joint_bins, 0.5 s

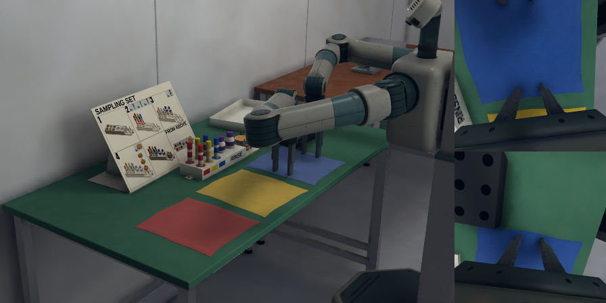R joints 94 3 -102 113 -91 78 18, 417 92 13, 0 0 -100, -100 -4 0, 48. L joints 78 64 -86 138 82 -90 -14, 409 297 13, 0 0 -100, -100 -4 0, 49. Torso joints 608. Base. Camera -719 2066 899, 57 -73 -36, -79 -62 1

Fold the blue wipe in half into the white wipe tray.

129 128 129 129 129 128 128 67 129 128 129 129 128 126 130 68 128 128 128 128
